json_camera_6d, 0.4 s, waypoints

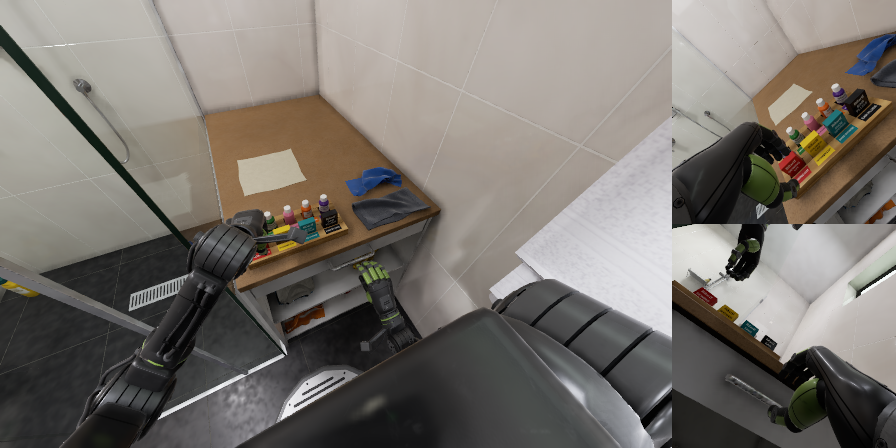R 82 158 723, -41 -50 76, -11 -80 -58, 41, tips 15 19 125, 21 75 125, 4 75 125, -12 76 121, -27 78 109. L -175 41 539, -5 48 88, 23 86 -46, 36, tips 15 -21 124, 21 -72 125, 4 -72 125, -12 -73 122, -27 -75 109. Base. Head -25 50. Camera 1409, 0 -64 -77
{"right": {"position": [0.082, 0.158, 0.723], "rotation": [-0.907, 0.322, -0.272, -0.110, -0.804, -0.585], "gripper": 0.041, "thumb": [0.015, 0.019, 0.125], "index": [0.021, 0.075, 0.125], "middle": [0.004, 0.075, 0.125], "ring": [-0.012, 0.076, 0.121], "little": [-0.027, 0.078, 0.109]}, "left": {"position": [-0.175, 0.041, 0.539], "rotation": [0.972, -0.177, 0.156, 0.230, 0.860, -0.455], "gripper": 0.036, "thumb": [0.015, -0.021, 0.124], "index": [0.021, -0.072, 0.125], "middle": [0.004, -0.072, 0.125], "ring": [-0.012, -0.073, 0.122], "little": [-0.027, -0.075, 0.109]}, "base": [0.000, 0.000, 0.000], "head": [-0.437, 0.872]}

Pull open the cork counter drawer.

{"right": {"position": [0.047, 0.130, 0.775], "rotation": [-0.903, 0.328, -0.278, -0.111, -0.803, -0.586], "gripper": 0.041, "thumb": [0.015, 0.019, 0.125], "index": [0.021, 0.075, 0.125], "middle": [0.004, 0.075, 0.125], "ring": [-0.012, 0.076, 0.121], "little": [-0.027, 0.078, 0.109]}, "left": {"position": [-0.175, 0.040, 0.540], "rotation": [0.972, -0.177, 0.156, 0.230, 0.860, -0.455], "gripper": 0.036, "thumb": [0.015, -0.021, 0.124], "index": [0.021, -0.073, 0.125], "middle": [0.004, -0.072, 0.125], "ring": [-0.012, -0.074, 0.122], "little": [-0.027, -0.075, 0.109]}, "base": [0.000, 0.000, 0.000], "head": [-0.440, 0.872]}
